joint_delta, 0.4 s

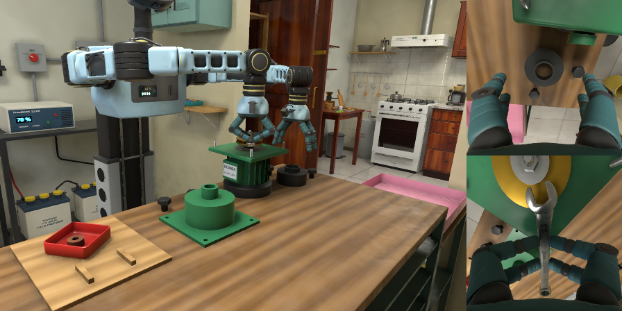R joints 95 5 -91 64 -85 91 -155, 529 16 1052, 0 0 -100, 83 56 0, 8, tips 19 -12 108, 19 12 108, -19 12 108, -19 -11 107. L joints 91 50 -91 89 -89 89 -140, 526 258 1016, 0 0 -100, -100 -2 0, 112, tips 18 66 131, 19 -65 131, -19 -65 131, -19 65 131. Torso joints 751. Base. Camera 1072 -701 1253, -63 74 -25, 76 65 3

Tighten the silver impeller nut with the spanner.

R497464501450498502392492t500510493i500484486m500484487r500516485 L510502508504504514731472t500483499i500518499m500517500r500482499 B500500500
